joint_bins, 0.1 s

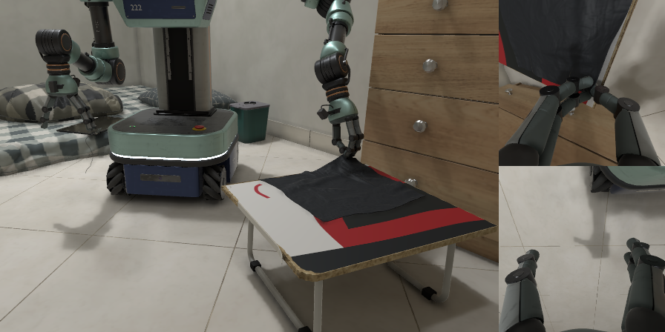R joints -13 0 128 0 -115 -90, 328 -238 297, 0 0 -100, 0 100 0, 126, tips 0 -75 146, 12 74 147, -12 74 147. L joints -38 75 99 40 -43 68, 370 591 255, 31 27 -91, -72 -56 -41, 0, tips 0 16 146, 12 7 141, -12 8 142. Torso joints 194. Camera 1352 424 559, -94 -10 -34, -11 99 0

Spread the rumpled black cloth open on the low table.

128 128 128 128 128 128 255 128 128 128 128 128 128 128 128 128 125 125 130 118 130 133 1 128 128 128 128 128 128 128 128 128 128
